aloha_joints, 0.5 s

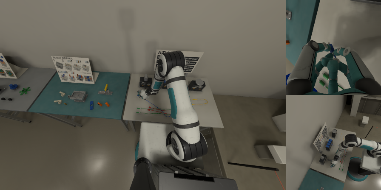R joints -18 55 112 108 29 38, 521 269 49, 17 53 -83, -52 -66 -54, 27, tips 0 -23 145, 10 1 144, -10 -14 110, 13 -19 86, -10 1 144. Torso joints 889. Base. Camera 11 194 940, 51 4 -86, 9 -100 0
[-0.309, 0.967, 1.960, 1.880, 0.499, 0.661, 0.17, 0.000, -0.023, 0.145, 0.010, 0.001, 0.144, -0.010, -0.014, 0.110, 0.013, -0.019, 0.086, -0.010, 0.001, 0.144, 0.889, 0.000, 0.000, 0.000]

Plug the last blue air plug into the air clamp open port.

[-0.449, 0.873, 1.947, 1.603, 0.116, 1.314, 0.18, 0.000, -0.023, 0.145, -0.003, 0.002, 0.136, -0.013, -0.018, 0.101, 0.012, -0.017, 0.094, 0.003, 0.003, 0.135, 0.889, 0.000, 0.000, 0.000]
